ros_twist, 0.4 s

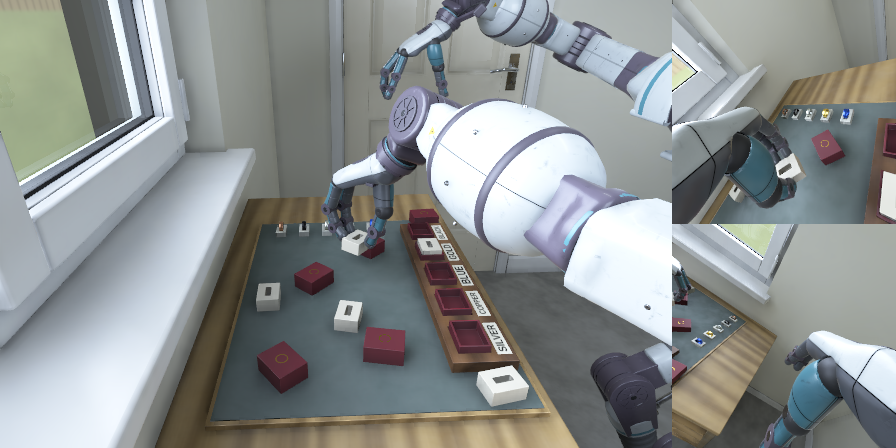R 589 -512 264, 0 0 -100, 100 0 0, 119, tips 21 -14 152, 30 130 154, 6 130 155. L 776 -69 95, 6 -1 -100, -75 66 -5, 32, tips 22 -33 153, 34 -85 154, 9 -84 154. Base. Camera 843 619 452, -4 -90 -44, -100 5 -1

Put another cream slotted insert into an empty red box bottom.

right_twist: {linear: {x: 0.000, y: 0.000, z: 0.000}, angular: {x: 0.00, y: 0.00, z: 0.00}}
right_gripper: {position: 0.119}
right_thumb: {thumb_x: 0.000, thumb_y: 0.000, thumb_z: 0.000}
right_index: {index_x: 0.000, index_y: 0.000, index_z: 0.000}
right_middle: {middle_x: 0.000, middle_y: 0.000, middle_z: 0.000}
left_twist: {linear: {x: -0.218, y: 0.077, z: 0.004}, angular: {x: 0.03, y: -0.08, z: 1.06}}
left_gripper: {position: 0.017}
left_thumb: {thumb_x: 0.000, thumb_y: 0.000, thumb_z: 0.000}
left_index: {index_x: 0.000, index_y: 0.000, index_z: 0.000}
left_middle: {middle_x: 0.000, middle_y: 0.000, middle_z: 0.000}
cmd_vel: {linear: {x: 0.000, y: 0.000}, angular: {z: 0.000}}
